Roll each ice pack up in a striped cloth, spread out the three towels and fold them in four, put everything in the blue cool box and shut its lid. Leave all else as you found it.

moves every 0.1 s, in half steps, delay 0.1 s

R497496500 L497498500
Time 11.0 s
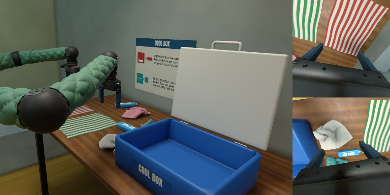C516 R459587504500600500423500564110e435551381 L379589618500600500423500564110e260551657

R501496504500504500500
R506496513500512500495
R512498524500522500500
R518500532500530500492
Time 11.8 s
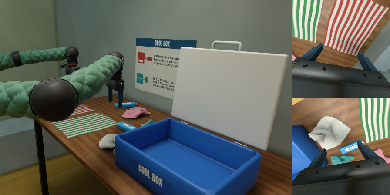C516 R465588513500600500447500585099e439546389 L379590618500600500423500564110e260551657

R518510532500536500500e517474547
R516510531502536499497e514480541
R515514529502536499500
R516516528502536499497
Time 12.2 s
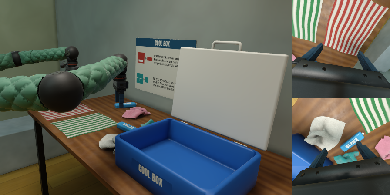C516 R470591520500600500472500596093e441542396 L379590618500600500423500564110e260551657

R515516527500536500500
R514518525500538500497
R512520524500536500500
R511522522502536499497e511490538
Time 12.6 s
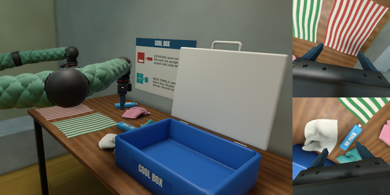C516 R473596526500600500499500600087e443540401 L379590618500600500423500564110e260551657

R511522522502538499500e510488536
R509522519499536498497
R507526518499536498500
R509526516502536499497 L497496500
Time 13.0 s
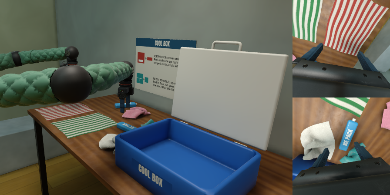C516 R476602530500600499526501597081e445539407 L379590618500600500423500564110e260551657

R506526513502536499500
R506528513500536500497
R505530512500538500500
R504530510500536500500e509500532
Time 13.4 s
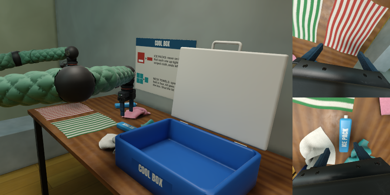C516 R478608533500600500551500586075e446539410 L379589618500600500423500564110e260551657

R504532507502530499500e507496526
R502532506502522499500e508502528
R501540504500512500500e510518523
R501548504500506500500e512536524
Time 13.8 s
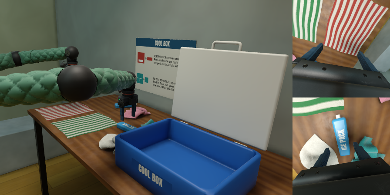C516 R479616535500600500567500574075e447539413 L379589618500600500423500564110e260551657

R501558504e512538524
R501562504500502500500e511524528
R500554503500502500500e509518526
R498540501502502499500e507514520
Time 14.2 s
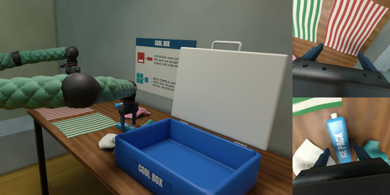C516 R480629536499600500569501573075e448545415 L379590618500600500423500564110e260551657

R497522500
hold
R497498500
hold
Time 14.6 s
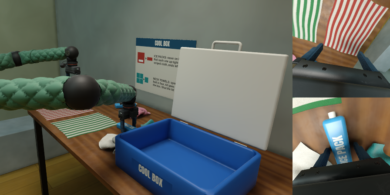C516 R480634536500600500569500572075e449547416 L379589618500600500423500564110e259551657

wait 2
R496494498
R494492500
hold
R497494500
hold
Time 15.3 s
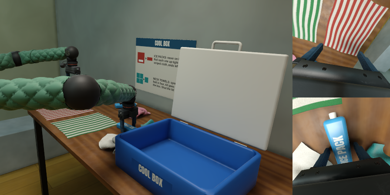C516 R480633536500600500569500572075e449547416 L379589618500600500423500564110e260551657

hold
R497496500500502500460
R497496500500502500460
R497496500500500500460
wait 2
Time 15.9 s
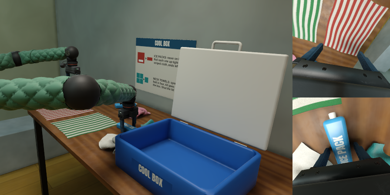C516 R480633536500600500570500572075e449547416 L379589618500600500423500564110e260551657

hold
R497496500499500498460
R497496500499500498490
R497496500500500500490
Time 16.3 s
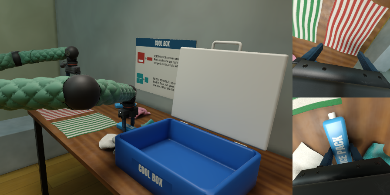C516 R480633536500600500569500572050e449547416 L379589618500600500423500564110e260551657

R497496500500500500490
hold
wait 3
R496482498
R496466498
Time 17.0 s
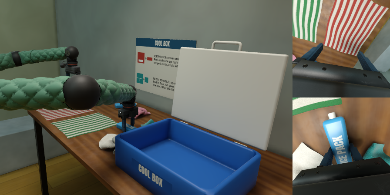C516 R480633536500600500569500572050e449547416 L379589618500600500423500564110e260551657

R493446501
R490434501
R486438502
R483454502
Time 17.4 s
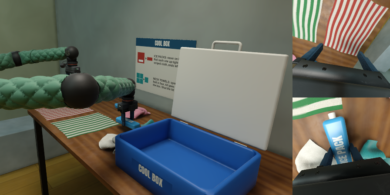C516 R479623536500600500569500572050e448545415 L379589618500600500423500564110e259551657

R476474503e502488514
R469486503
R456492507500502500500
R440496507500504500500
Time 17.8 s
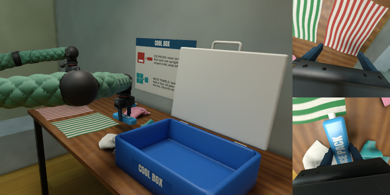C516 R473618537500600500570500572050e448543414 L379590618500600500423500564110e260551657

R424496510
R414496514500502500500e504490523
R404496517498502501500
R398496517498504501500
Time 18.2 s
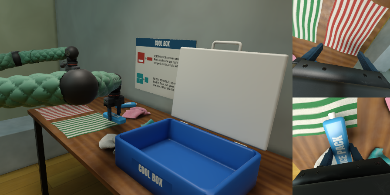C516 R457619540500600500571500570050e448542414 L379589618500600500423500564110e259551657

R395498517
R394498518500502500500e507488539
R392498519500502500500e508484546
R397496518500502500500e508486549
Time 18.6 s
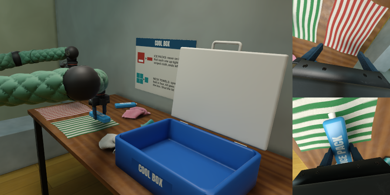C516 R436619543500600499573500569050e449540419 L379589618500600500423500564110e260551657

R405496516501504502500e505484551
R412498515e505488551
R428498515500502500500
R440498513500502500500
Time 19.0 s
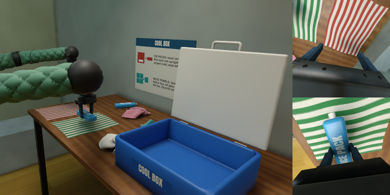C516 R417619547500600500574500567050e449537427 L379589618500600500423500564110e260551657

R458500510
R471502506500502500500
R484506506500502500500
R487514506
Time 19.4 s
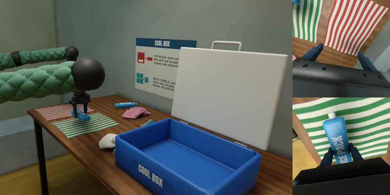C516 R409621549500600500575500566050e450536433 L379589618500600500423500564110e260551657

R488522505
R490528504e504508526
R493532504e504508526
R494532502
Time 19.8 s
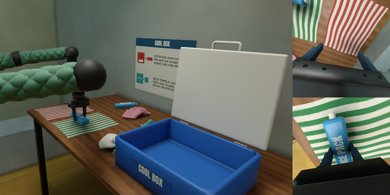C516 R407627550500600499575500566050e451537436 L379589618500600500423500564110e260551657

R496526501
R497518500
R496508498
hold
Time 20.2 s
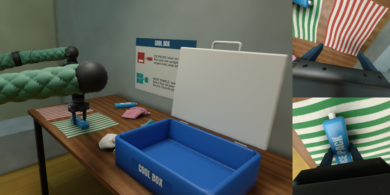C516 R407632550500600500575500566050e451539439 L379590618500600500423500564110e260551657

R497496500
hold
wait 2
R503494503
R505494506
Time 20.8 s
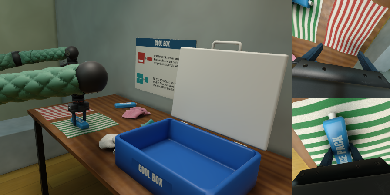C516 R407633550500600500575500566050e451539439 L379589618500600500423500564110e260551657

R507494508
R505494506
R502496506
R502500506
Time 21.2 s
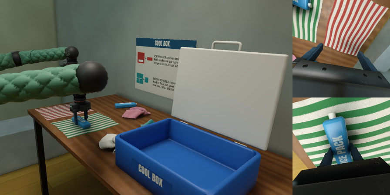C516 R409632552500600500575500566050e451539439 L379590618500600500423500564110e260551657

hold
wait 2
R497496500500500500516
hold
hold
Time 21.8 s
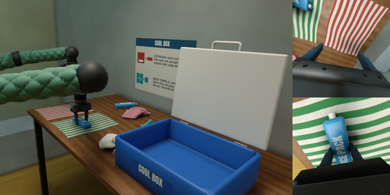C516 R409633553500600500575500566050e451540440 L379589618500600500423500564110e260551657

hold
R499498498
hold
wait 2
R497490500 L497502487500508500500
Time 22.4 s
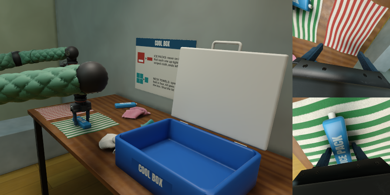C516 R409633552500600500575500566066e452540440 L379589618500600500423500564110e260551657

R497484500 L498506473500516500494
R497478500 L499512459500524500500
R497476500 L499516450500530500496
R499472498 L500520445500536500500
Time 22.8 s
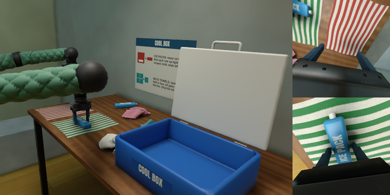C516 R409631553500600500575500566066e451539439 L379591613500600500430500572104e262552657

R497474497e498490504 L500520445499536498496
R496476498e500488500 L498520446499534498500
R496478498 L498520446500536500496
R499480498501502502500 L498520449500536500500
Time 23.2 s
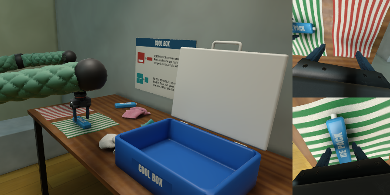C516 R409626552500600500575500566066e451537438 L379596601500600500451500587097e266555656

R499484498 L498520449500536500496e529512491
R497488497 L496520450500534500500
R496492495499500498497 L495518454500534500494
R495496491 L493520456499534498500
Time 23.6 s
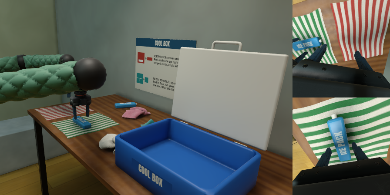C516 R409623552499600501576500565066e450536436 L379601590500600500475500597089e271557654

R495496485 L492520451499536498495
R496496477502500499497 L493518453500534500500
R495496470502500499494 L494518450500536500494
R494498463500500500500 L492518451500536500500
